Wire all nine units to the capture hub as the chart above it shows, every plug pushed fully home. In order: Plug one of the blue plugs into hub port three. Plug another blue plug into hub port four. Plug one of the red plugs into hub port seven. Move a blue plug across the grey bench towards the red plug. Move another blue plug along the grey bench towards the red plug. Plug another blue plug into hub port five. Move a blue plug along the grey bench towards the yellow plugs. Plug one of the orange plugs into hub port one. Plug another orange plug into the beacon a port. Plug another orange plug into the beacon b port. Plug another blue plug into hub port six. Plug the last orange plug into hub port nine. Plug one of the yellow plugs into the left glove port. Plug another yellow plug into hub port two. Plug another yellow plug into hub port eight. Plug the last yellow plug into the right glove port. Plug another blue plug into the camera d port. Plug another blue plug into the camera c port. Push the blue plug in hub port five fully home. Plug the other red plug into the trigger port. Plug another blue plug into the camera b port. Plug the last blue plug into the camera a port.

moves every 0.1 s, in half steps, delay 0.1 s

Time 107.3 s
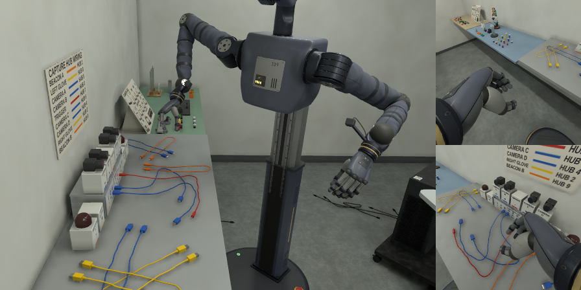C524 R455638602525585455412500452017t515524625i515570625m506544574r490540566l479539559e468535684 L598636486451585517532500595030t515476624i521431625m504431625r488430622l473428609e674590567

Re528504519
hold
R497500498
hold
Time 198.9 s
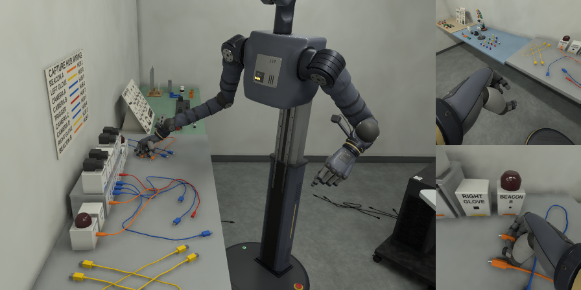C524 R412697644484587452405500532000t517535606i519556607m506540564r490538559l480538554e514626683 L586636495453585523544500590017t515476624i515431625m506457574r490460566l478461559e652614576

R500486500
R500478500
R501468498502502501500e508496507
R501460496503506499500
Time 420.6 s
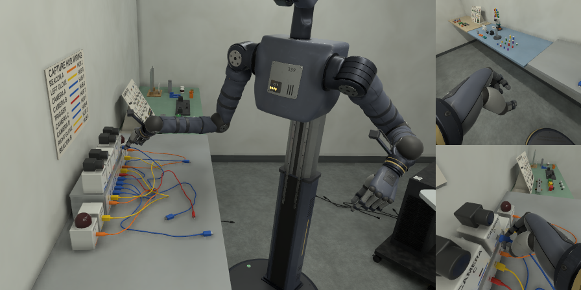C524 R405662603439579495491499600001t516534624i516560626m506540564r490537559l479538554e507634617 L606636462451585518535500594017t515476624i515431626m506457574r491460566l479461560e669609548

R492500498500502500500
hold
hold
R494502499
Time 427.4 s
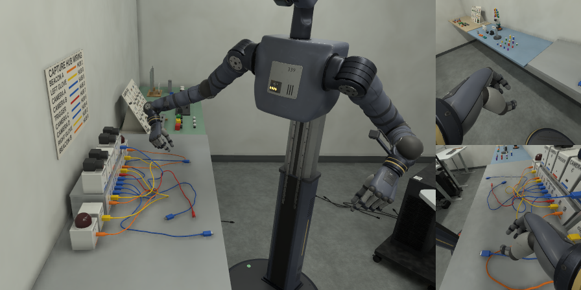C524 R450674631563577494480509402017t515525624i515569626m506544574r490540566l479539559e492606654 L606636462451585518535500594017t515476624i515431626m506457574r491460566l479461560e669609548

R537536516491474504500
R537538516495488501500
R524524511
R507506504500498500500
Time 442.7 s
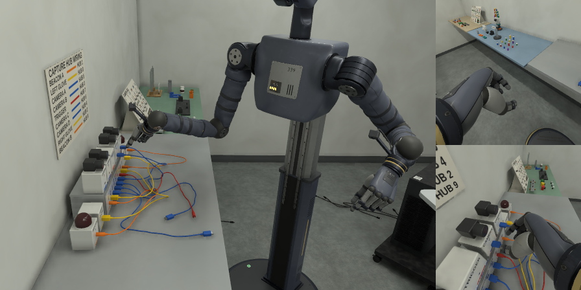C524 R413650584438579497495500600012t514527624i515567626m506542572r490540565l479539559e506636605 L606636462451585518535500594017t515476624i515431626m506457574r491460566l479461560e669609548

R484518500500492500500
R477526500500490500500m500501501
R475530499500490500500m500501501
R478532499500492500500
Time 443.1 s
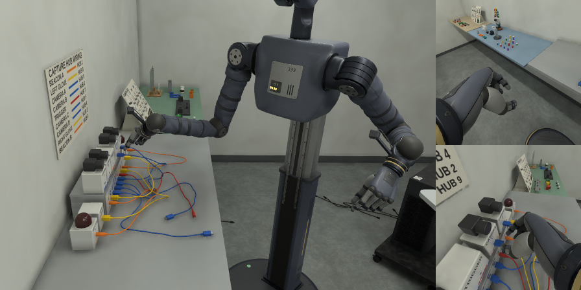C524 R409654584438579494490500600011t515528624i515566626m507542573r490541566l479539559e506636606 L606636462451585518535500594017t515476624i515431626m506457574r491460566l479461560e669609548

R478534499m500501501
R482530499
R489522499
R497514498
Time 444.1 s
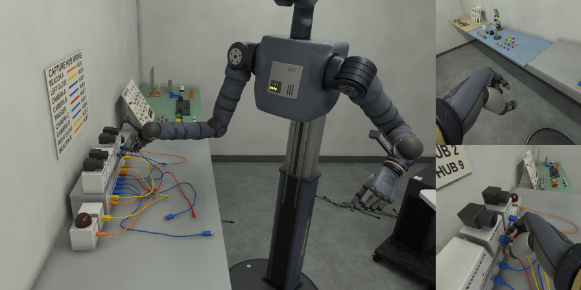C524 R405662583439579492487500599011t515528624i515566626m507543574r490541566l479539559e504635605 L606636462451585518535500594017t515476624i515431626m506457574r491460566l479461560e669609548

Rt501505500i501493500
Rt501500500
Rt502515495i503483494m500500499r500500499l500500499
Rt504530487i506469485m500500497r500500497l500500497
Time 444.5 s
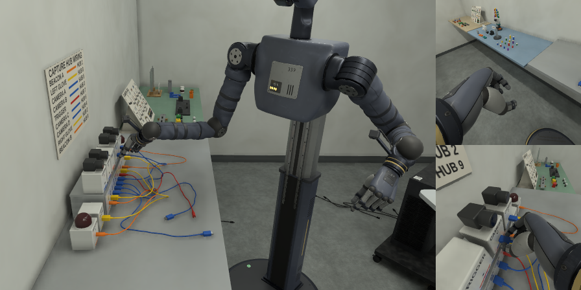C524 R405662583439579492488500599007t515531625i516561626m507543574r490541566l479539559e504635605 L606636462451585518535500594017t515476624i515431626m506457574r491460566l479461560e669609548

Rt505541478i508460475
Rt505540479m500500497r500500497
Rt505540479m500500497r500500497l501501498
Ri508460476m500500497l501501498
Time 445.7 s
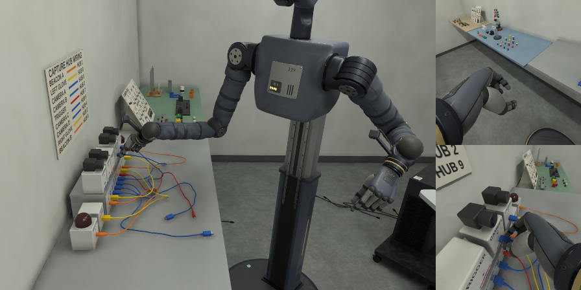C524 R405662583439579492488500599003t515534624i516559626m507544564r490541557l479541552e504635605 L606636462451585518535500594017t515476624i515431626m506457574r491460566l479461560e669609548

hold
hold
Rt506539479m499496501r500496502l502497503
hold
hold
Rl501499501
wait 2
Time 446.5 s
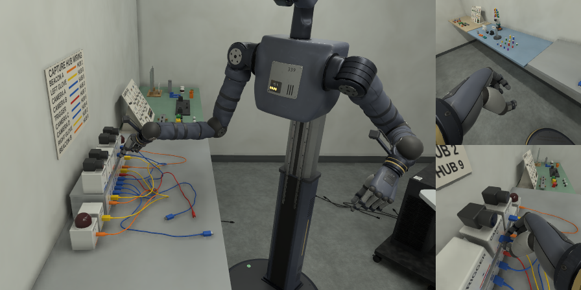C524 R405662583439579492488500599001t515534624i516560626m506541564r490538559l479538554e504635605 L606636462451585518535500594017t515476624i515431626m506457574r491460566l479461560e669609548

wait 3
R496498495500510496500
R493498492501518494500
R492500491500516496500
R490500490500512500500
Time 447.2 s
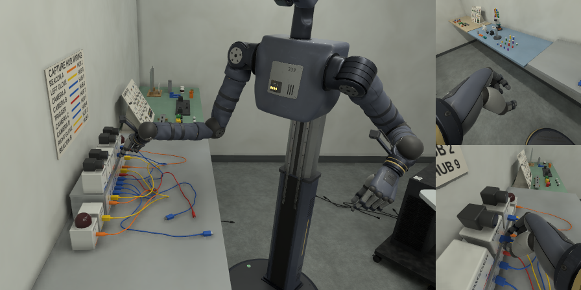C524 R404662582441580498496500600001t514535623i516560626m506541564r490538559l479538554e502635601 L606636462451585518535500594017t515476624i515431626m506457574r491460566l479461560e669609548

R489500491499510502500
R486500492500508500500e482494487
R484500491500506500500
R483500493
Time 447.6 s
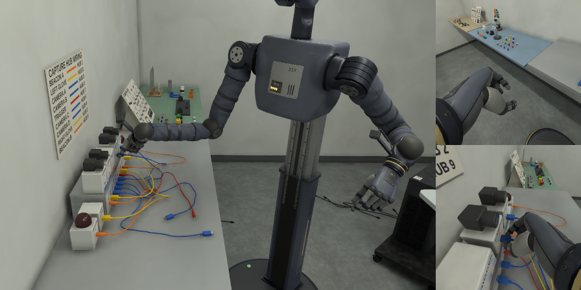C524 R404662582441581503504499600000t513536623i515562626m506541564r490538559l479538554e499634597 L606636462451585518535500594017t515476624i515431626m506457574r491460566l479461560e669610548

hold
R485500494
hold
R486502497
Rt507527487i507465484l500500501
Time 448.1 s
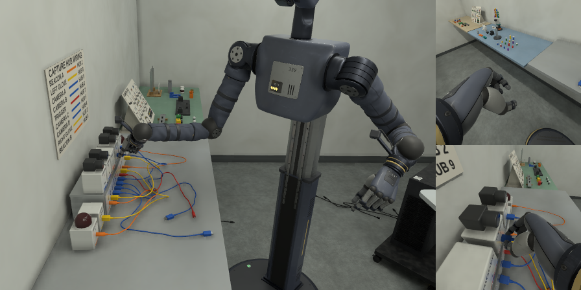C524 R404662581441581503505499600000t512538622i515564626m506541564r490538559l479538554e498634596 L607636462451585518535500594017t515476624i515431626m506457574r491460566l479461560e669610548

R494500499t502510497i502487497l500500501
R503500499499494502500t500499500i500501500l501500500
R502502501t500498500i500502500l501500500
R502502501500494500500t500497499i500503499
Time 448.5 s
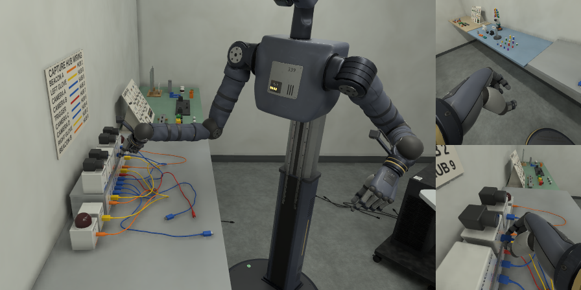C524 R404662581440580502503500600002t512536623i515565627m506541564r490538559l479538554e499634597 L606636462451585518535500594017t515476624i515431626m506457574r491460566l479461560e669610548

R501500503500494500500t500496500i500503500
R500500504500492500500t501494501i500502499m500500502r500501503l500500502
R499500506500492500500t502494502i500500499m500501506r500500503
R500498504500492500500i500498499r500502506l500501504
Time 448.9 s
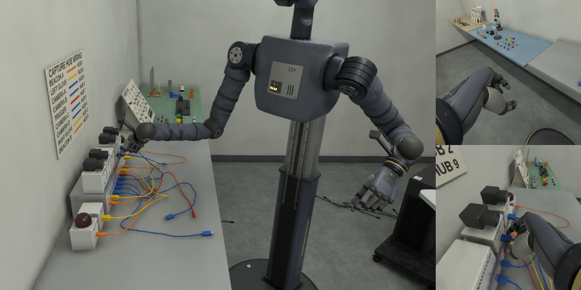C524 R404662582441580499498500600008t513531623i515568626m506541565r490538560l479538555e500634599 L606636462451585518535500594017t515476624i515431626m506457574r491460566l479461560e669610548

R502492504t502497501
R506484501m500500502l500501503
R515470502m500500502
R527460502r500500501
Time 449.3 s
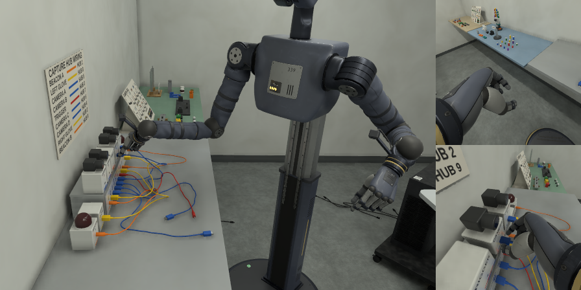C524 R405659582441580497495500600012t515528624i515567625m506541570r490540565l479539559e501635601 L606636462451585518535500594017t515476624i515431626m506457574r491460566l479461560e669610548

R537454503m500501502
R544456504e518504517
R530474503
Rm500501501
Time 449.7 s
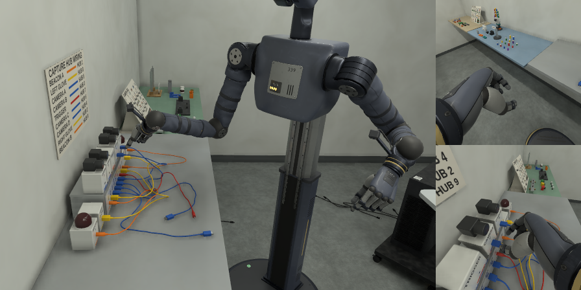C524 R413650583440580497495500600012t515527624i515567625m506542572r490540566l479539559e505636603 L606636462451585518535500594017t515476624i515431626m506457574r491460566l479461560e669610548

R498500499m500501501
hold
Rm500501501
Rm500501501
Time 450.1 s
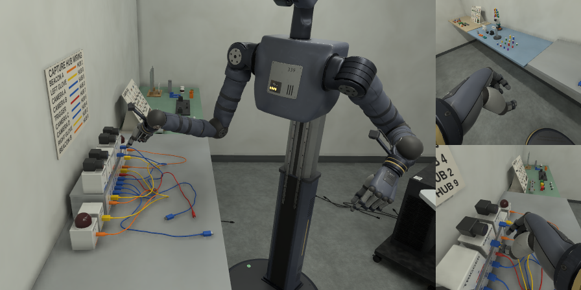C524 R413650583441580497495500600012t515527624i515567625m506542572r490540566l479539559e505636604 L606636462451585518535500594017t515476624i515431626m506457574r491460566l479461560e669610548

R507504492504500500500t500502500i500498500m500501502
R517512478512498500500t501510498i501491498m500501499r500501499l500500499
R517528459515498502500t500504499i500497499m500501501r500501500l501500500
R509548440513496505500t500498500i500501500r500500501
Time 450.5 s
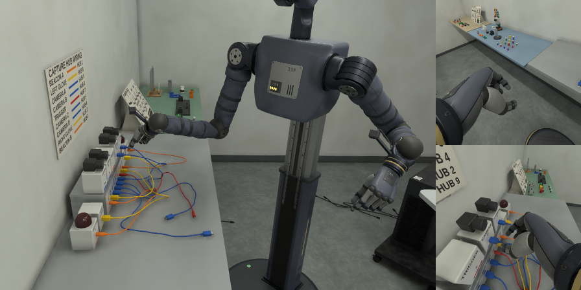C524 R416651580440580501494494600005t515532623i516562624m506543573r490540565l479539559e506636603 L606636462451585518535500594017t515476624i515431626m506457574r491460566l479461560e669610548

R507562435501494505500r500500501l500500501
R516568444486494501500t500496501
R516566461482496499500e518504489
R502558473488498500500e492498502
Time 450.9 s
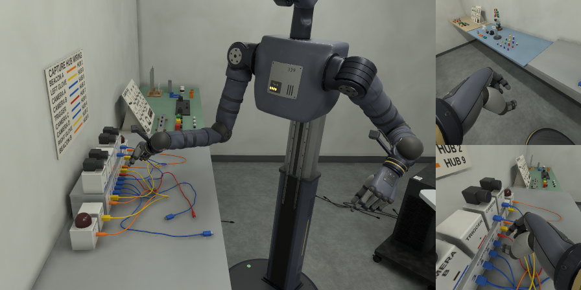C524 R418665567439579497491497600011t515528624i516565625m506544574r490540566l479539560e509637596 L606636462451585518535500594017t515476624i515431626m506457574r491460566l479461560e669610548

R492542486e479494509
Re487496506
R498504499498500499500
hold
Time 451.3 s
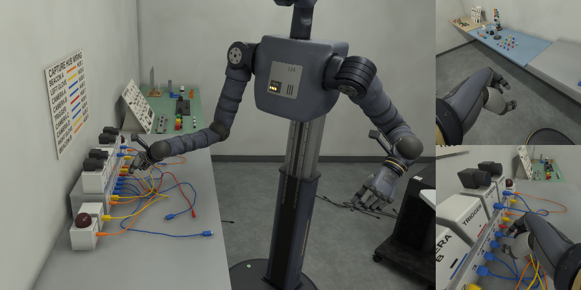C524 R417673564438579494491500600012t515528624i516565625m506544574r490540566l478539560e507636597 L606636462451586518535500594017t515476624i515431626m506457574r491460566l479461560e669609548

hold
R500498500
hold
R491506500
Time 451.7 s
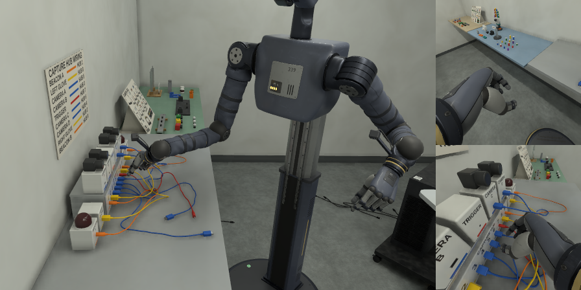C524 R418672564439579494490500600012t515528624i516565625m506544574r490540566l478539560e507636597 L606636462451585518535500594017t515476624i515431626m506457574r491460566l479461560e669609548

R480520498500502500500
R472528496
R470530497500502500500
R471532498
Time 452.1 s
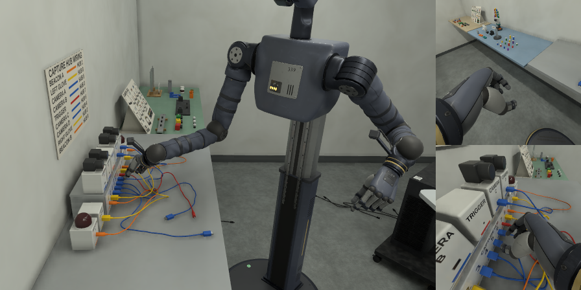C524 R413677563439579495492500600012t515528624i516565625m506544574r490540566l478539560e505636594 L606636462451585518535500594017t515476624i515431626m506457574r491460566l479461560e669609548

R476536498500502500500
R482532499
R489522499
R496512500
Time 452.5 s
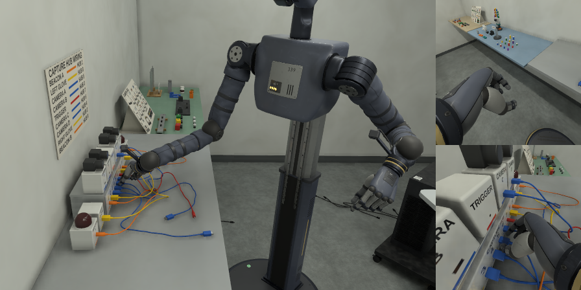C524 R408684563438579496493500600012t515528624i516565625m506544574r490540566l478539560e500634590 L606636462451585518535500594017t515476624i515431626m506457574r491460566l479461560e669609548

R500504500
Ri499501501
hold
Ri499502501
Rt499499500
Rt499504500i500495500
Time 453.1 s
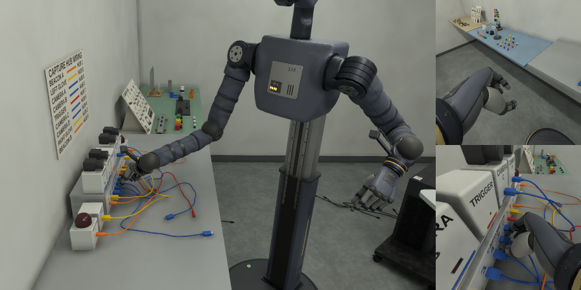C524 R408685563438579495493500600010t516529624i515564626m506544574r490540566l478539560e500634589 L606636462451585518535500594017t515476624i515431626m506457574r491460566l479461560e669609548

hold
Rt500504500i501494500
Rt501500500
Rt502515495i503484494m500500499r500500499l500500499
Rt504531487i506470485m500500497r500500497l501500497
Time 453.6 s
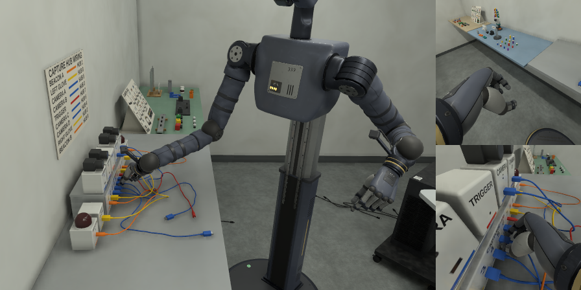C524 R408685563439579495493500600007t515530625i516560626m506544574r490540566l478539560e500634590 L606636462451585518535500594017t515476624i515431626m506457574r491460566l479461560e669609548

Rt505541479i508461476
Rm500500497r500500497
Rt505541479m500500497r500500497l501500498
Rt505540479m500500497l501500498
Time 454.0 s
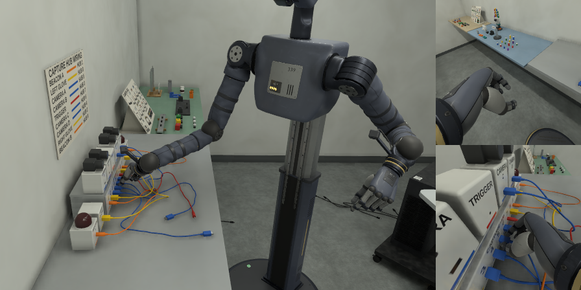C524 R408685563439579495493500600004t515533624i516559625m506544571r490540563l479539557e500634590 L606636462451585518535500594017t515476624i515431626m506457574r491460566l479461560e669609548

Rm500500497r500500497l500500498
Rm500500497r500500497l500500498
hold
Ri508461476m500500497r500501497l500501498
hold
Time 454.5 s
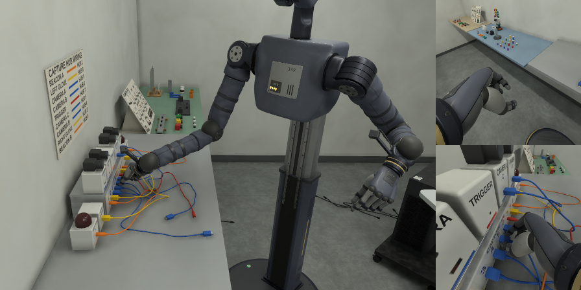C524 R408685563439579495493500600004t515533624i516559625m506545566r490541558l479540553e500634589 L606636462451585518535500594017t515476624i515431626m506457574r491460566l479461560e669609548

hold
Rm500501497r499501499l500501499
hold
hold
Ri508461476r500501499l500501499
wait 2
Rm499495501r500496502l502497502
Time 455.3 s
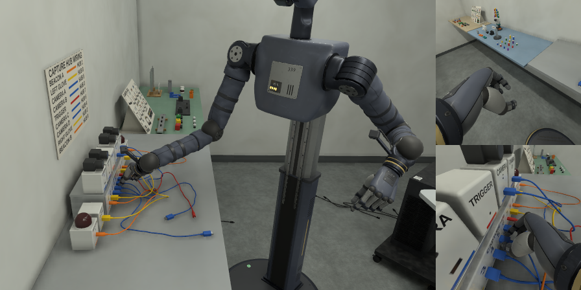C524 R408685563439579495493500600004t515533624i516559625m507546562r490542556l478542551e500634589 L606636462451585518535500594017t515476624i515431626m506457574r491460566l479461560e669609548

hold
Rm499496501l502497503
hold
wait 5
R497500498500504496500
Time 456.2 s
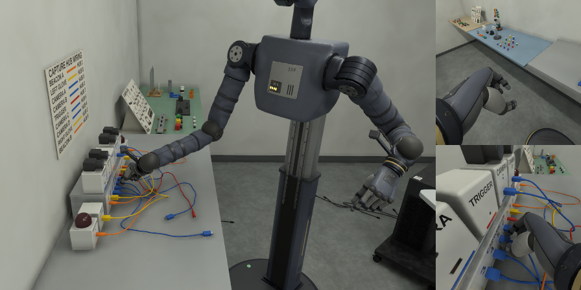C524 R408685563439579495493500600002t515533624i516559625m506541564r490538559l480538554e500634589 L606636462451585518535500594017t515476624i515431626m506457574r491460566l479461560e669609548

R494498494501508494500
R492498493500508496500
R491500492500508500500
R489500491500508500500
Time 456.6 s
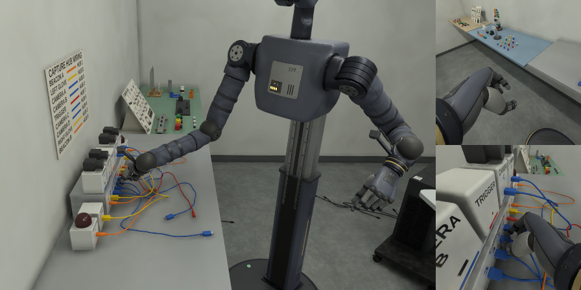C524 R407685562441581499498500600001t514534623i516560625m506541564r490538559l480538554e498633586 L606636462451585518535500594017t515476624i515431626m506457574r491460566l479461560e669609548

R487500490500508500500
R484500491499506502500
R484500491499504502500
R485500494
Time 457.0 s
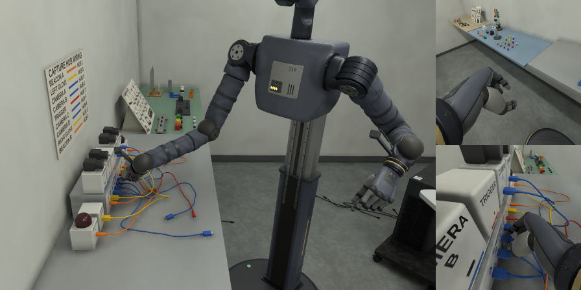C524 R407685562441581503504500600000t511537622i515563626m506541564r490538559l480538554e495631582 L606636462451585518535500594017t515476624i515431626m506457574r491460566l479461560e669609548

hold
hold
R495500497499496502500t504519492i504476491l500500501
R503500499499494502500t501500500i500499500l500500501
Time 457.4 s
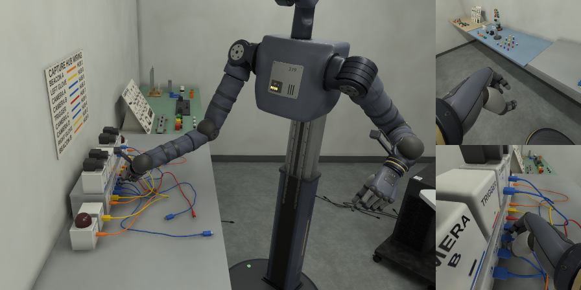C524 R407685562441581503505500600000t511538622i515563626m506541564r490538559l480538554e495630581 L606636462451585518535500594017t515476624i515431626m506457574r491460566l479461560e669609548

R503500499500494500500t500499500i500502500l501500500
R502500501500494500500t500498500i500503500l501500500
R501500503500494500500t499497500i500503500
R501500503500494500500t500494500i500503499m500500502r500500502l500500501
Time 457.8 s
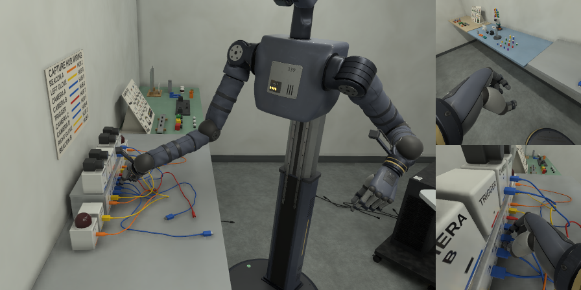C524 R407685561441581501501500600003t512535623i515567626m505541564r490538559l479538554e497632584 L606636462451585518535500594017t515476624i515431626m506457574r491460566l479461560e669609548

R501502505500492500500t502492501i500501499m501501505l500500503
R500500507500490500500t503491502i500499499m501500506r500501505
R501494503t503491502i500499500m501501505
R504484500t503492502i500499500l500500502
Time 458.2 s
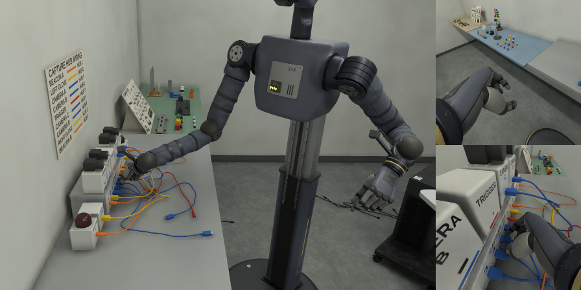C524 R407685563441581497495500600010t514529623i515567625m506541569r490539562l479538557e498633587 L606636462451585518535500594017t515476624i515431626m506457574r491460566l479461560e669609548

R513470501m500503505r500500502
R524460502i500499500r500501502e516508521
R539454504t499502500l500501501e525510526
R545454505t499504499e530512524
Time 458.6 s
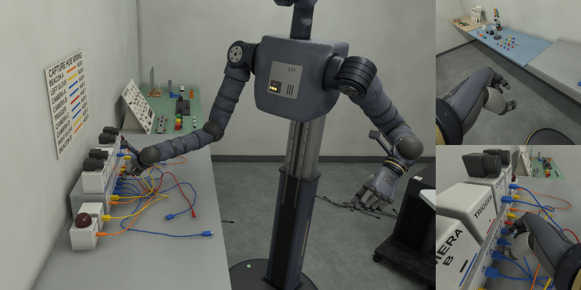C524 R411677563441581497495500600017t516523625i515567625m507543574r490539565l479538558e501634590 L606636462451585518535500594017t515476624i515431626m506457574r491460566l479461560e669609548

R530474503r500501501l500501501
R509492500
hold
hold
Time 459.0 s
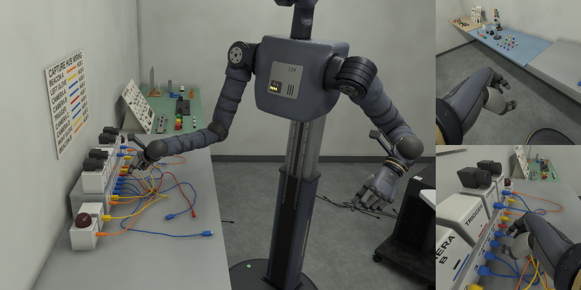C524 R417672563441581497495500600013t516527624i515567625m507544574r490540566l478539559e505636594 L606636462451585518535500594017t515476624i515431626m506457574r491460566l479461560e669610548

hold
hold
R515490497500492500500
R531480490501480498500
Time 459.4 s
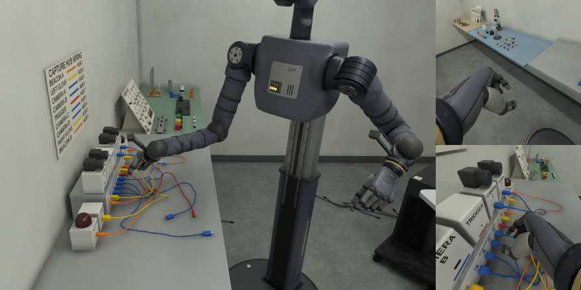C524 R417672563441581497494500600013t516527624i515567625m507544574r490540566l478539559e505636593 L606636462451585518535500594017t515476624i515431626m506457574r491460566l479461560e669610548

R542478483501470498500
R546480476504462498500e521502556
R554480471504458498500e517498563
R561478470502458497500e522498559
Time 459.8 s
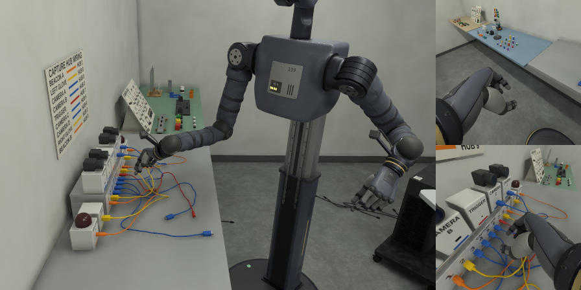C524 R427667558445582484469498595013t516527624i515567625m507544574r490540566l478539559e510637602 L606636462451585518535500594017t515476624i515431626m506457574r491460566l479461560e669609548

R561476470499456497500
R557474473498456499500
R550478473498462499500
R537486475496468500500
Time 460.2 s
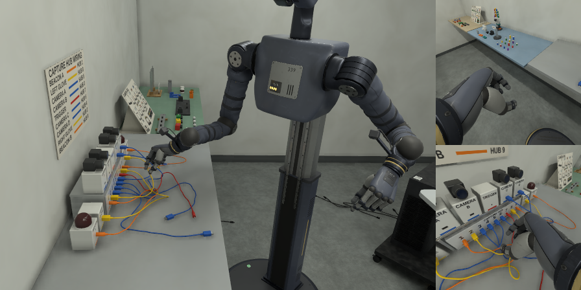C524 R441662551454583467440499580013t515527624i515566625m507544574r490540566l478539559e515636615 L606636462451585518535500594017t515476624i515431626m506457574r491460566l479461560e669609548

R520494486496482500500
R506498494498494499500
hold
hold
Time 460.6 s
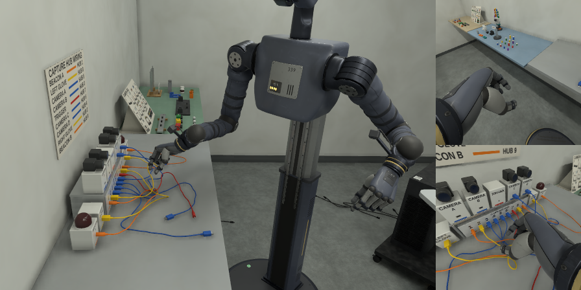C524 R445661548459582460431500573013t516527624i515566625m507544574r490540566l478539559e517635620 L606636462451585518535500594017t515476624i515431626m506457574r491460566l479461560e669609548

hold
Rt499496501i499506501
Rt499484503i499518502
Rt500471501i500531500
Rt500467498i500530498
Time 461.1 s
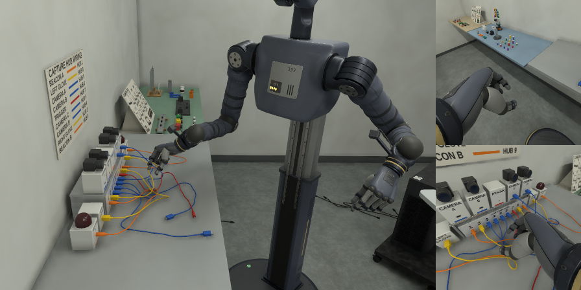C524 R445661548459582460431501573028t515518626i514578627m507544574r490540566l478539559e517635620 L606636462451585518535500594017t515476624i515431626m506457574r491460566l479461560e669609548

Rt500475496i501521496
hold
Rt500495499i501504499
hold
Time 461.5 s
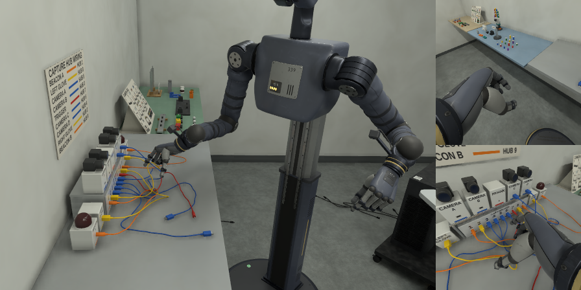C524 R445661548459582460431501573071t515489623i515604624m507544574r490540566l478539559e517635620 L606636462451585518535500594017t515476624i515431626m506457574r491460566l479461560e669609548

hold
hold
R519506495498490499500t500504501i499496501e501494519
R539514488498478496500t500512502i499489502
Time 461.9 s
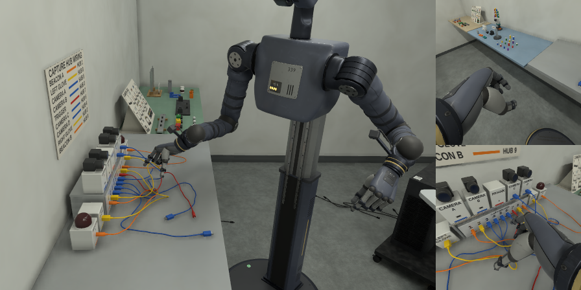C524 R445661548459582460431501572072t515488623i515606624m507544574r490540566l478539559e517635620 L606636462451585518535500594017t515476624i515431626m506457574r491460566l479461560e669609548

R550528485498466496500i500489501
R558542480498458496500t500512499i500487496
R560546476501456498500t500509494i500489491
R560548476502454501500t500509490i501486483e488476546
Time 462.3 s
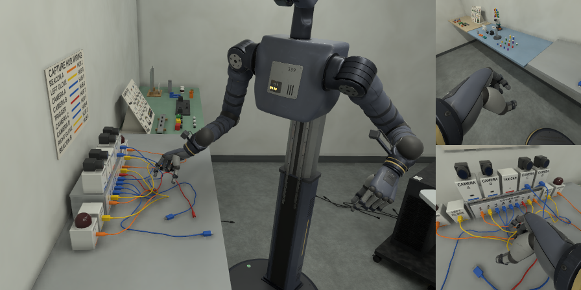C524 R457668544474582450414504551049t515502624i515589623m507544574r490540566l478539559e519632630 L606636462451585518535500594017t515476624i515431626m506457574r491460566l479461560e669609548

R557544477502452504500t501511484i501489486
R554540478501452505500t501511487i501490492
R552536481501452505500t501512491i501490498
R548532484501452505500t501511497i501495500
